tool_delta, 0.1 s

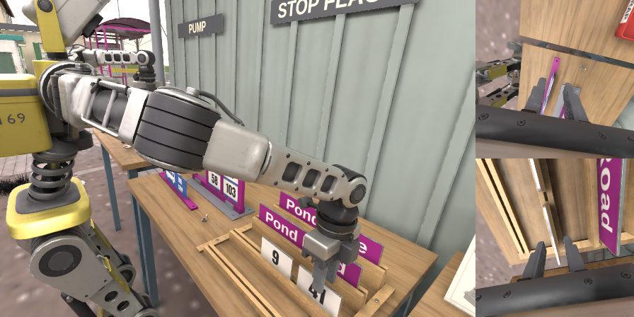R 182 395 380, 0 100 0, 80 0 60, 30. L -373 191 1087, 0 100 0, 80 0 60, 30. Base. Camera 493, 1 35 94, 100 -3 0

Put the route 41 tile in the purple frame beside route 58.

R500500512500500500500
